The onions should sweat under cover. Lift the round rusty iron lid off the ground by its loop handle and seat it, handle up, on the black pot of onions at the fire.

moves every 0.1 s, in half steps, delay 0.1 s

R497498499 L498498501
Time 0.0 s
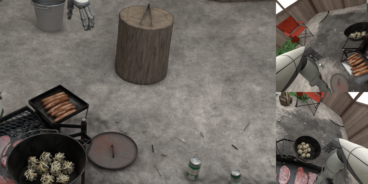C536 R385694505500600500577500436104t509490633i525612635m507613635r489613631e285650486 L445687627500600500423500564104t509510633i525388635m506387635r489387631e407688714

R486498502 L503510501500498500500t501496501i500504501m500504500r500504500
R468498508 L509528505500492500500t501493501i500507501m500507500r500507500
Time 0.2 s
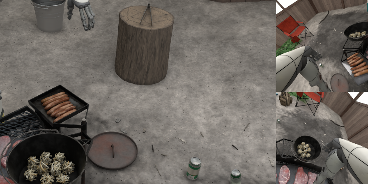C536 R385694505500600500577500436104t509490633i525612635m507613635r489613631e285650486 L445687627500600500423500564104t509510633i525388635m506388635r489387631e407688714

R450498512 L517548508500486500500t501491500i500509500m500510500r500510500
R434498515 L524562509500484500500t502491500i500509500m500510500r500510500
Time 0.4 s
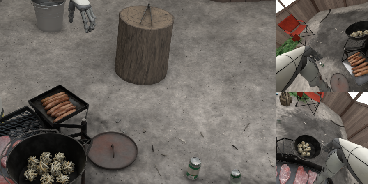C536 R380694506500600500577500436104t509490633i525612635m507613635r489613631e283650485 L446692628499600500421500561094t510504634i525394636m506393635r489393631e406689714

R426498517 L530576508499480498500t502490500i500510500m500510500r500510500
R424498518 L534588511501478497500t502490500i500510500m500510500r500510500
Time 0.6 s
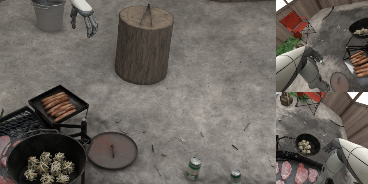C536 R373694508500600500577500436104t509490633i525612635m507613635r489613631e278649484 L450699629499600500417500556082t511498634i525400636m506400635r489400631e405693715

R424500518 L536594512502476499500t502490500i500510500m500511500r500510500
R426500517 L537594513500476500500t502490500i500509500m500511500r500511500
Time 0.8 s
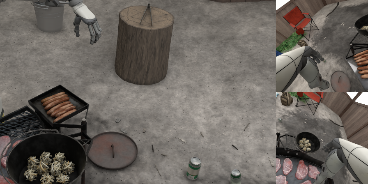C536 R365694510500600500577499436104t509490633i525612635m507613635r489613631e271648482 L454709630500600500412500548068t512491634i525407636m506407635r489406631e403698716

R436498514 L537594513499476498500t500501500i500500499m500501500r500505500
R449498513 L537596513501476497500t500490499i500505499m500503499r500505500
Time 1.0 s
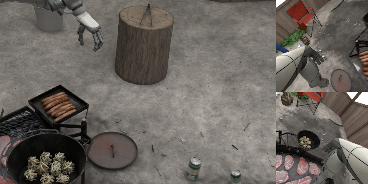C536 R358694511500600500577499436104t509490633i525612635m507613635r489613631e265648481 L458720632499600500408499540056t513486634i525413636m506413635r489413631e402704716

R467500509 L539596513501476497500t500500499i500502500m500502500r500501500
L538594511501476497500t500497500i500505500m500505500r500503500
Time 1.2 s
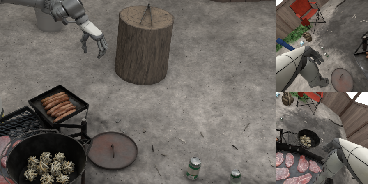C536 R353694513500600500577500436104t509490633i525612635m507613635r489613631e261647481 L462730633499600500405499532053t513483634i525414635m506413635r489415631e400709716

L539594513502476499500t500495500m500501500
L539596513500474500500t502478497i499511499m500504499
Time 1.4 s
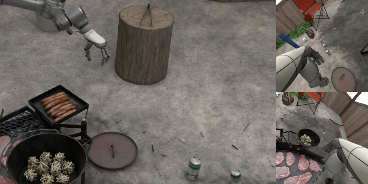C536 R352694513500600500577500436104t509490633i525612635m507613635r489613631e259647481 L467741635499600500403499523051t513483634i525416635m506416635r489416631e398715714

L539596513499474498500t500500501i500501500m500501500
L536594512501476497500t499506501
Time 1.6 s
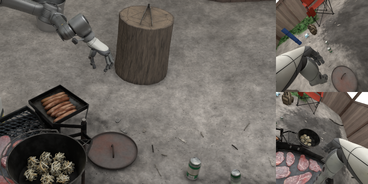C536 R352694513500600500577500436104t509490633i525612635m507613635r489613631e260647481 L472754637499600500401499511035t515471633i524422635m506418635r489417631e396723710

L538592511501476497500
L538594511499476498500
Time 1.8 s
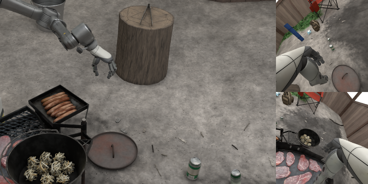C536 R352694513500600500577500436104t509490633i525612635m507613635r489613631e260647481 L475762638499600500400499505045t514479634i525418635m506417635r489417631e395725708

L539594513499476498500
L539594513501476497500
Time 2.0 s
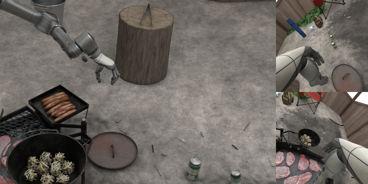C536 R352694513500600500577500436104t509490633i525612635m507613635r489613631e260647481 L479773639499600500400499496047t513481634i525418635m506417635r489417631e394730704

L538594511501474497500
L538594511501474497500e502528442
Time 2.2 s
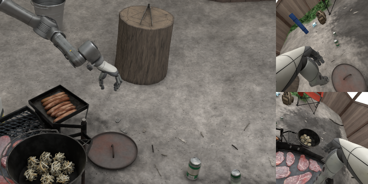C536 R352694513500600500577500436104t509490633i525612635m507613635r489613631e260647481 L485786641499600500401499484047t513481634i525418635m506417635r489417631e393736696

L536586510501478497500e504520443
L533574509499480498500
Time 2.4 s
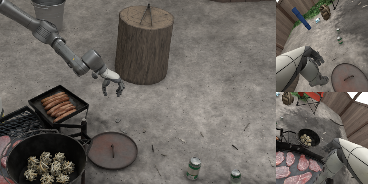C536 R352694513500600500577500436104t509490633i525612635m507613635r489613631e260647481 L488794642499600500403499477047t513481634i525418635m506417635r489417631e394737693

L526556508499484498500
L519542507501488497500
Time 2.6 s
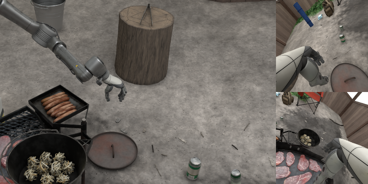C536 R352694513500600500577500436104t509490633i525612635m507613635r489613631e260647481 L491802643499600500404499471047t513481634i525418635m506417635r489417631e394739687

L511524504501492497500
L503508501
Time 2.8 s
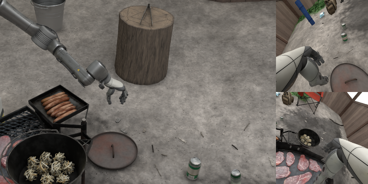C536 R352694513500600500577500436104t509490633i525612635m507613635r489613631e260647481 L493806643499600500406499467047t513481634i525418635m506417635r489417631e395740683

hold
hold
